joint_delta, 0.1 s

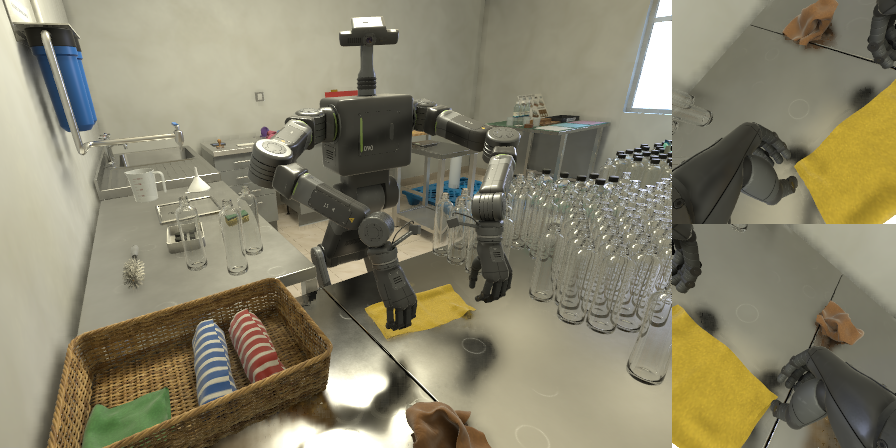R joints 82 42 -108 81 77 -49 43, 520 -227 75, -33 5 -94, 94 9 -32, 25, tips 15 27 124, 21 67 125, 4 67 125, -13 68 122, -27 70 110. L joints 78 13 -102 66 73 -56 49, 537 12 75, -34 0 -94, -92 22 33, 26, tips 15 -26 125, 21 -68 126, 4 -68 126, -13 -68 121, -28 -70 109. Torso joints 363. Base. Camera 1111 -641 604, -84 38 -38, 43 90 -4

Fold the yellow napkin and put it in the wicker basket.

R522513489528485504522507t500497500i500503500m500503500r500503500l500503500 L516514498535483497526505t500503500i500498500m500497500r500498500l500498500 B500500500
